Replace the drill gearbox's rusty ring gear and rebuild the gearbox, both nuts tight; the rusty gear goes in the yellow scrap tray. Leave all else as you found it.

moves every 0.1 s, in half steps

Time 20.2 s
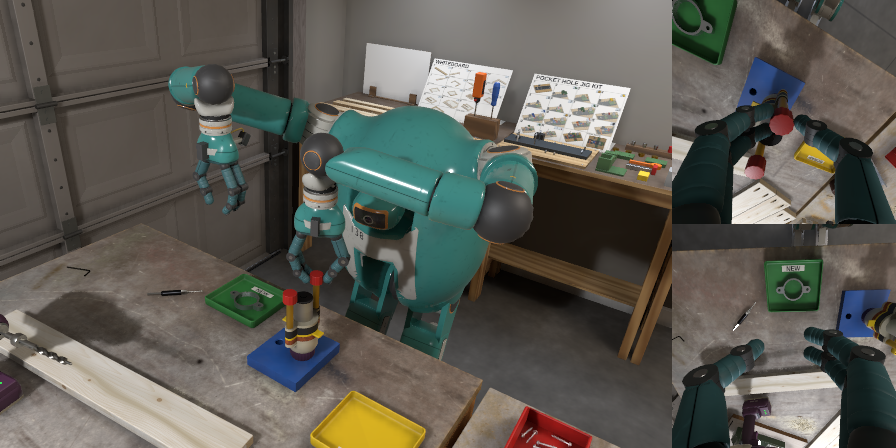C526 R446612497500600500583500444041t500470645i512529646m488529646e418573564 L496631462500600501597500476020t500519646i512482646m488481646e566583435

Lt500496500i500504500m500504500
Lt500500499i500500501m500504500
Lt500491496i500506498m500505498
L500500500500494500500t500477489i500517493m500516494
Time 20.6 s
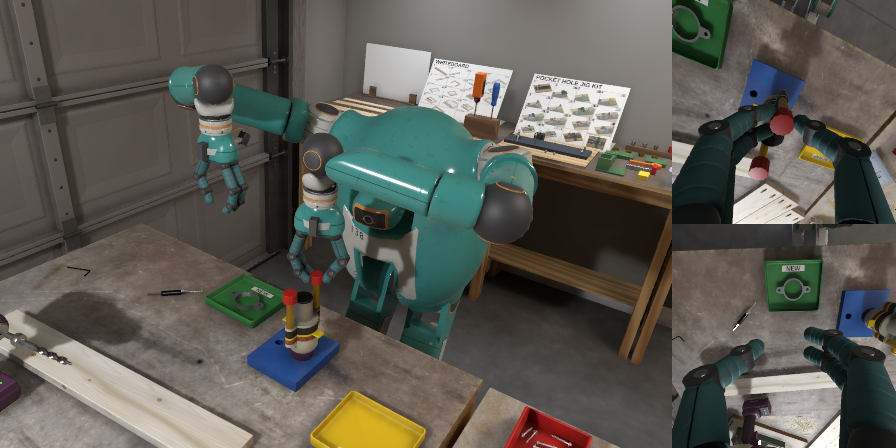C526 R446612497500600500583500444041t500470645i512529646m488529646e418573564 L496631462500600501597500474016t500517645i512484647m488483646e566584435

L500500500500470500500t500469483i500524489m500522490
L500500500500440500500t500473486i500520491m500519492
L500498500500410500500t500476488i500518492m500518493
L498498501500390500500t500478489m500517493e502480503
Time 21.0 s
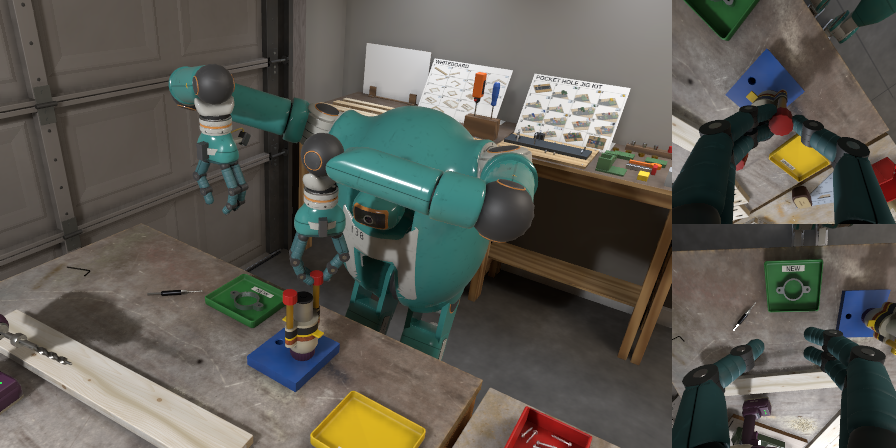C526 R446612497500600500583500444041t500470645i512529646m488529646e418573564 L496631462500600501597500526014t500515645i512485646m488484646e566583435

L498498501500384500500t500479490i500516493m500516494
L498498501500382500500t500480491i500515494m500515494
L497498499500382500500m500514494
L499498498500384500500t500481491
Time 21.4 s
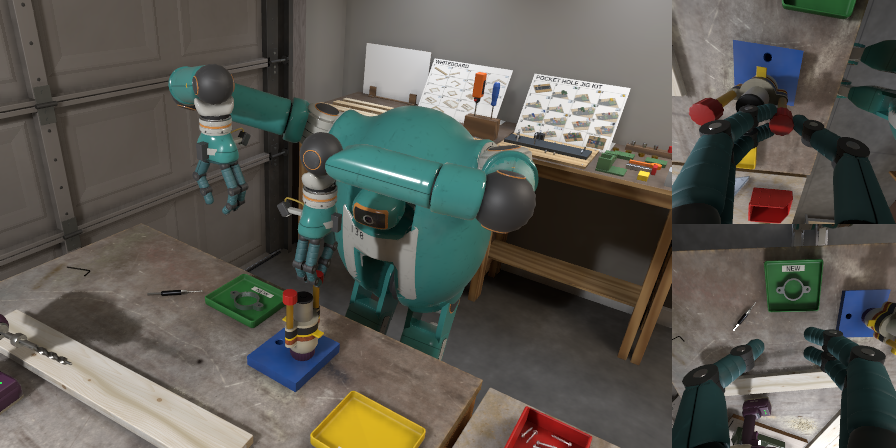C526 R446612497500600500583500444041t500470645i512529646m488529646e418572564 L496631463499600500541500591014t500516645i512485646m488484646e566579436

L499500498500382500500i500514494e502480503
L499500498502382499500m500513495
L499498498502382499500t500481492
L499498498500382500500
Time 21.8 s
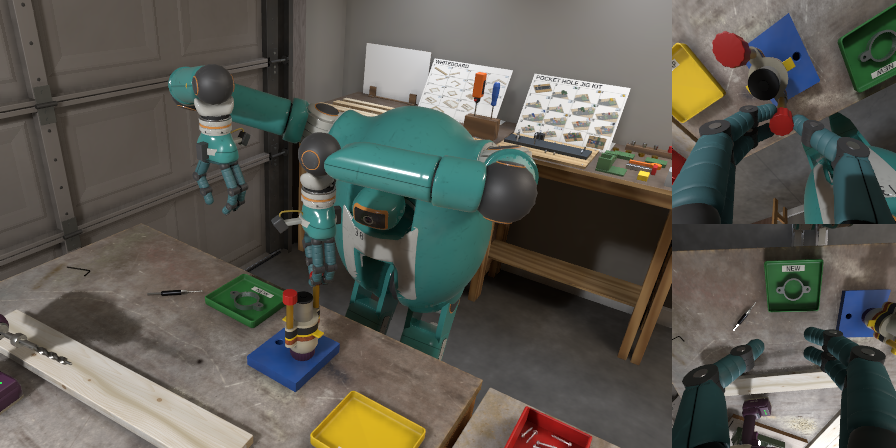C526 R446612497500600500583500444041t500470645i512529646m488529646e418573564 L495631462500600501455499589014t500516645i512485646m488484646e566575437

L501498497500382500500
L501500497500382500500e504478507
L501500497500384500500
L502498499500382500500
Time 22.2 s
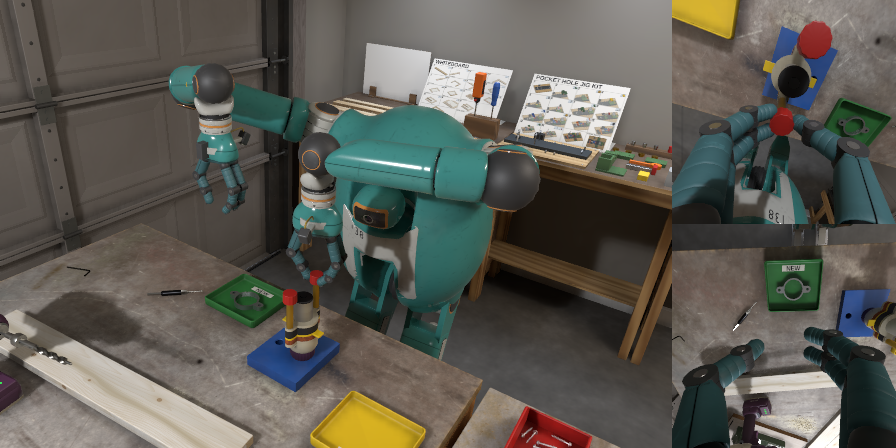C526 R446611497500600500583500444041t500470645i512529646m488529646e419572564 L495631462499600500405499532015t500516645i512485646m488484646e567571438

L502500499502382499500
L502500499502382499500
L502498499502382499500e502474508
L502498499499382498500
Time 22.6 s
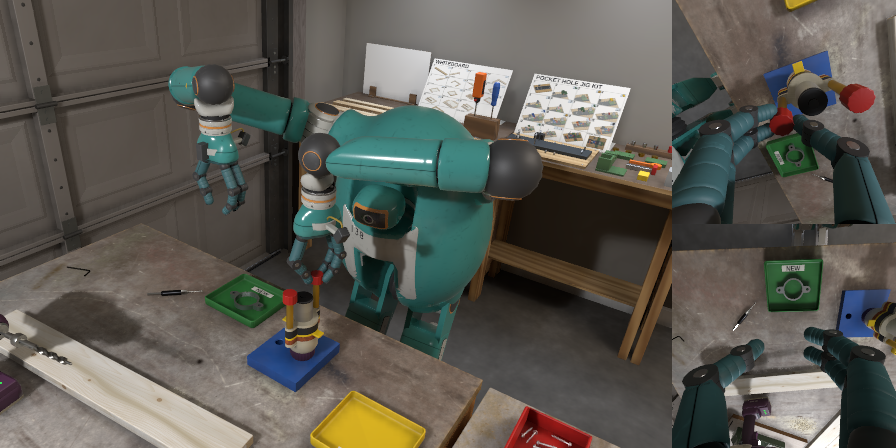C526 R446612497500600500583500444041t500470645i512529646m488529646e419572564 L495631461499600501422500437014t500516645i512485646m488484646e567567439

L502500499499382498500
L503500501500382500500
L503498501500382500500
L503500501502384499500
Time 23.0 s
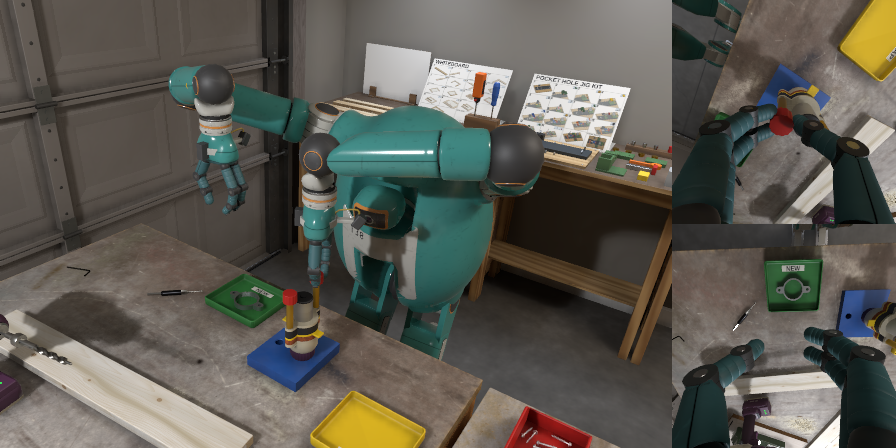C526 R446612497500600500583500444041t500470645i512529646m488529646e418572564 L496631461500600500489500401014t500516645i512485646m488483646e567562441

L503500501502382499500e502472512
L503498501500386500500
L503498501500400500500
L500500500500424500500t500486494i500510496m500510496
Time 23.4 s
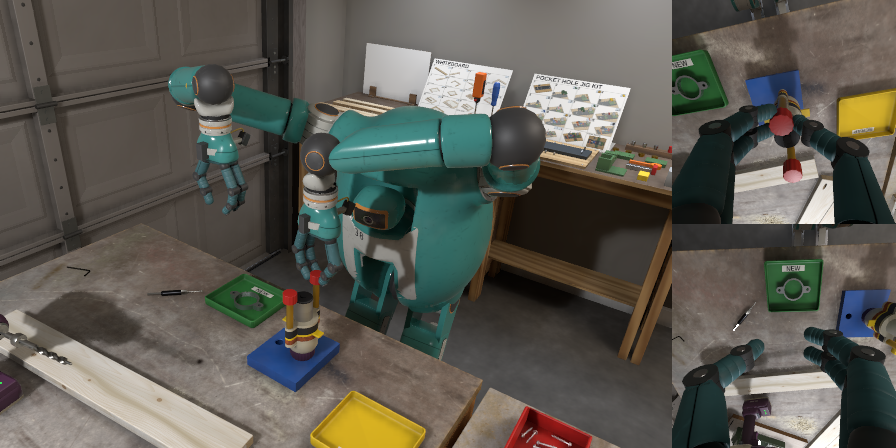C526 R446612497500600500583500444041t500470645i512529646m488529646e418573564 L496631462500600500571501430014t500516645i512484646m488483646e568557444

L500500500500456500500t500495498i500504499m500504499
L500500500500492500500t500501500i500499500m500499500
L499500498500530500500t500502500i500498500m500498500
L499500498500562500500t500503500i500497500m500497500
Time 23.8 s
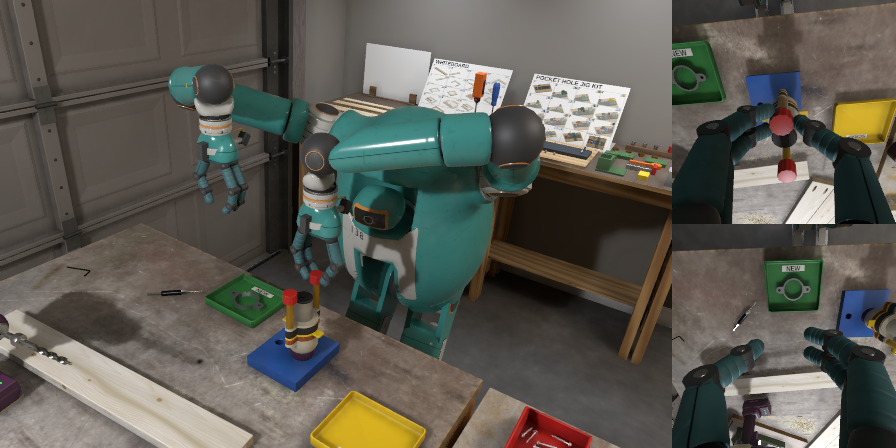C526 R446612497500600500583500444041t500470645i512529646m488529646e418573564 L496631462500600500568500426019t500518645i512482647m488481646e568556444

L499500498500590500500t500504500i500497500m500496500
L499500498500606500500t500506500i500496500m500495500
L497500499500616500500m500498500
L498500501500618500500e500520491
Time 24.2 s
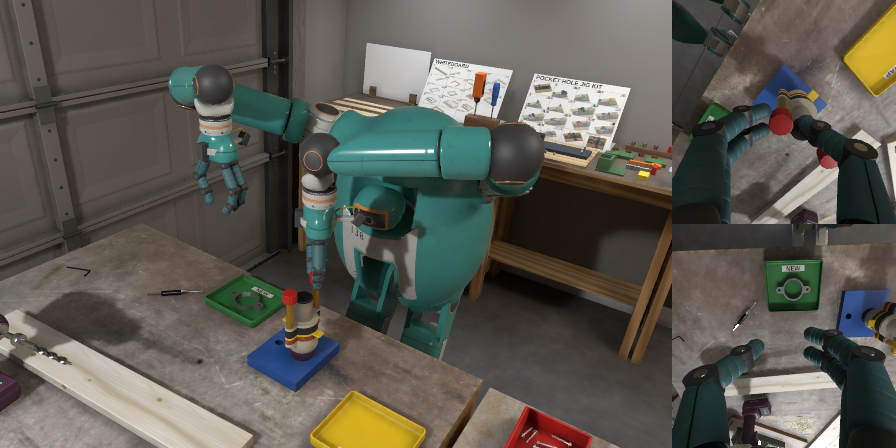C526 R446612497500600500583500444041t500470645i512529646m488529646e418573564 L496631461500600500494500400029t500524645i512478647m488477646e568562441

L498500501500616500500t500501500
L497500502501618502500
L498502501500618500500
L498500501498618501500
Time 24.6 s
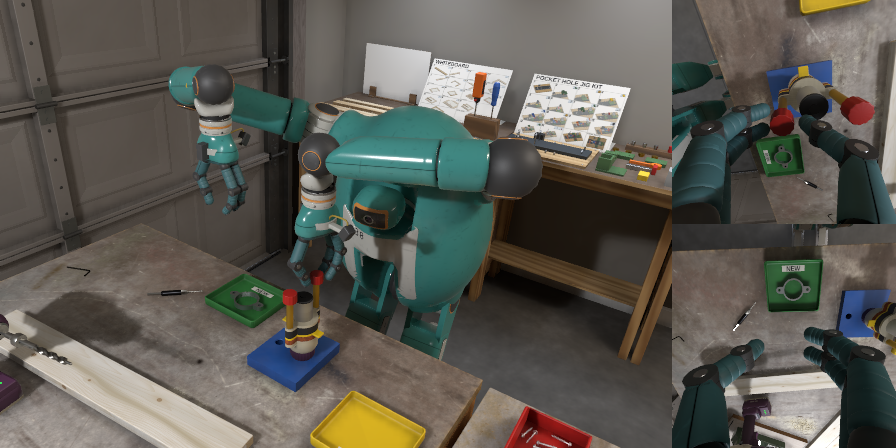C526 R446612497500600500583500444041t500470645i512529646m488529646e418573564 L496631461500600501426500433030t500524645i512478647m488477646e567567439

L499500503498620501500e498514497
L500500504500618500500
L499498503500618500500
L501502502500616500500
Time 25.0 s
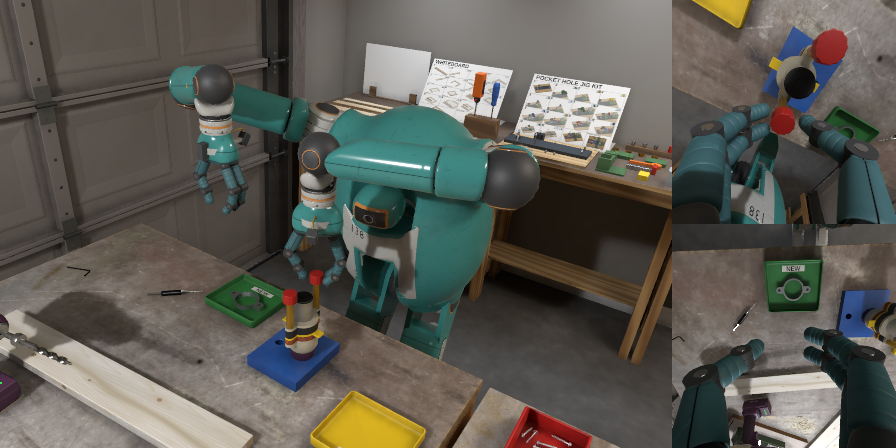C526 R446612497500600500583500444041t500470645i512529646m488529646e419572564 L495631462500600500404500527030t500524645i512478647m488477646e567571438

L500500500500618500500
L501500502500616500500e500514496
L501500502500616500500
L503500501500618500500
